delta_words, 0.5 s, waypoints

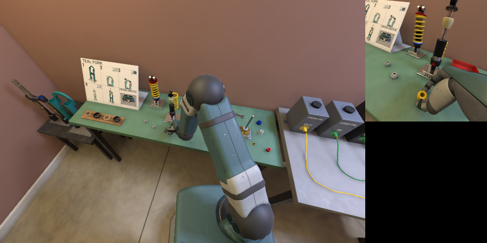R -81 780 511, -49 87 7, 14 0 99, 11, tips 16 26 124, 16 60 125, 7 44 67. Base. Camera 798, 0 80 60, 100 0 0

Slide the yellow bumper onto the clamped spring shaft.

R right 33 up 53 cw 3 close 11t501510497i501490497m500500496
